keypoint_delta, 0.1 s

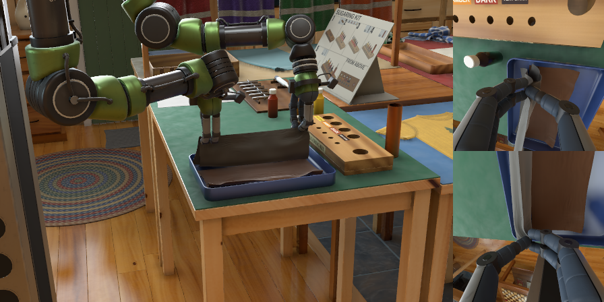R -60 487 1354, -7 95 29, 22 30 -93, 0, tips 0 -5 141, 12 8 145, -12 6 144. L 175 486 1410, -5 98 20, 22 21 -95, 0, tips 0 3 141, 12 -9 144, -12 -8 144. Base. Camera 1389, -1 36 93, 100 3 0

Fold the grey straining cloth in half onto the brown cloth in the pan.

R503511487500499502502501494t500518490i500482491m500485493 L504512483500499505500498505t500484490i500515493m500517492 B500500500
